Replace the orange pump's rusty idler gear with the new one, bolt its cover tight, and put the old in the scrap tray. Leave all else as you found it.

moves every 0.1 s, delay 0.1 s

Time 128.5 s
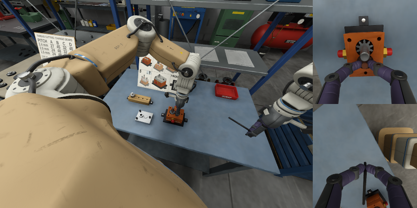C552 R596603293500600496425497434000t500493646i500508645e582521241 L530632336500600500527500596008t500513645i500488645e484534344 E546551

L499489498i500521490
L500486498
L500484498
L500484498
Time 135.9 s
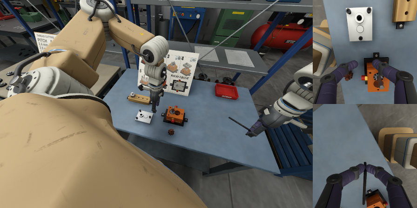C552 R596603293500600496425497434000t500493646i500508645e582520241 L493618341501600499527500596028t500523646i500478647e448525351 E546551

L464499540e459506496
L465498539
L465498539
L465499539
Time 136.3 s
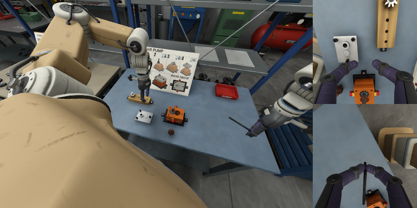C552 R596603293500600496425497434000t500493646i500508645e582520241 L477618359501600499527501596028t500523646i500478647e430528348 E546551

L465501540
L466507538501500501500
L467512536
L473514530
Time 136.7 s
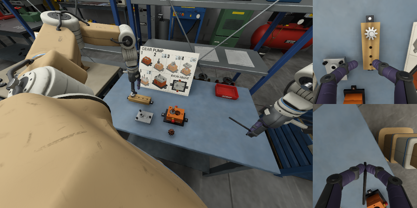C552 R597603292500600496425497434000t500493646i500508645e583520241 L464621374500600498527502596028t500523646i500478647e423532346 E546551

L480513523
L490506512
hold
hold
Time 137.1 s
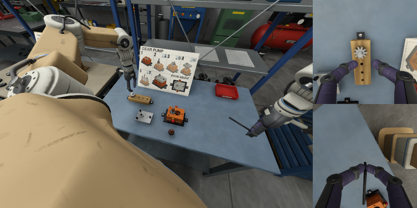C552 R597603292500600496425497434000t500493646i500508645e583520241 L458625381500600499527501596028t500523646i500478647e423533346 E546551

hold
L500499499
hold
L499500497
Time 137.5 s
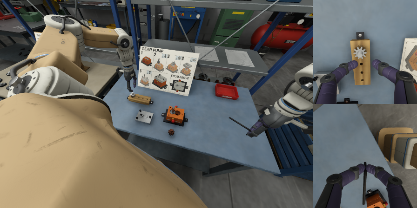C552 R597603292500600496425497434000t500493646i500508645e583520241 L458625381500600499527501596028t500523646i500478647e423534346 E546551

L497503494
L495508492
L494513492
L495514494
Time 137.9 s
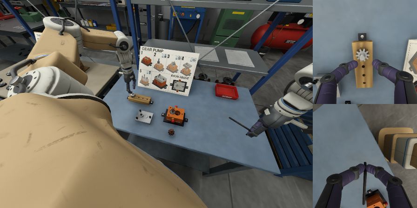C552 R597603292500600496425497434000t500493646i500508645e583520241 L456629379500600500527500596028t500523646i500478647e421535346 E546551

L498512497
Re497501502 L500508498e503508501
L500504498
L499502498
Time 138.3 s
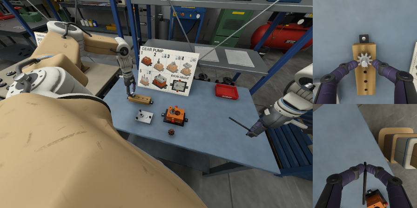C552 R597603292500600496425497434000t500493646i500508645e583520241 L456634378500600499527501596028t500523646i500478647e421538346 E546551

hold
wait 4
L501497498
hold
hold
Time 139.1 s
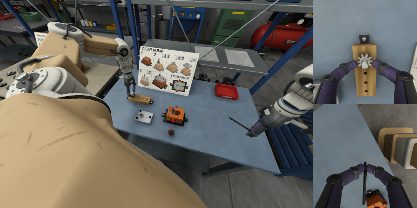C552 R597603292500600496425497434000t500493646i500509645e583520241 L456634378500600500527500596028t500523646i500478647e422538346 E546551

Rt500526484i500464476
hold
Lt500495500i500505500
hold
Lt500495500i500505500
Lt500495500i500505500
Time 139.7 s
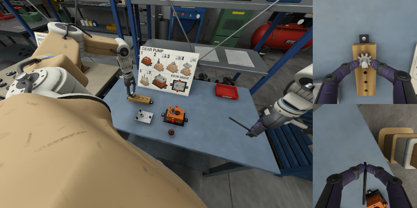C552 R597603292500600496425497434000t500493646i500509646e583520241 L456634378500600500527501596020t500518646i500482647e422538346 E546551

Lt500495500i500500499
Lt500495500i500499500
Lt500499500i500503499
Lt500495498i500511497
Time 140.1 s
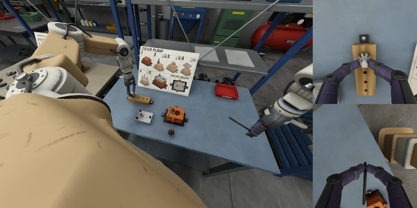C552 R597603292500600496425497434000t500493646i500509646e583520241 L456634378500600500527500596014t500513646i500483646e422538346 E546551

Lt500495497i500513496
Lt500493497i500512496
Lt500492497i500512496
Lt500491496i500512495
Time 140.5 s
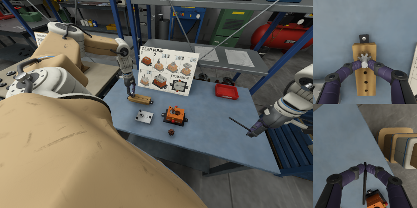C552 R597603292500600496425497434000t500493646i500509646e583520241 L456634378500600500527500596009t500513645i500487646e422538346 E546551

Lt500490496i500513495
Lt500489496i500515494
Lt500489495i500516493
Lt500488495i500518492
L500497498t500487494i500519491
L499495498
L499493498t500485493i500521490
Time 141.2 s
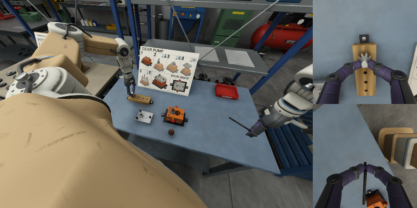C552 R597603292500600496425497434000t500493646i500509646e583520241 L456634378500600500527500596008t500512645i500488646e421538346 E546551

L500491498i500522489
L500489498
L500487499
L500487499
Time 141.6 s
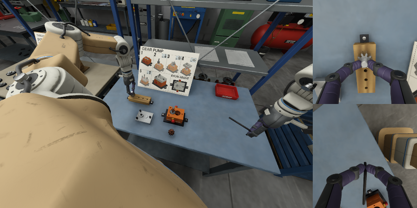C552 R597603292500600496425497434000t500493646i500509646e583520241 L456630378500600500527500596008t500512645i500488646e420537345 E546551

L500489498
L500489498
L500490498
L500493498
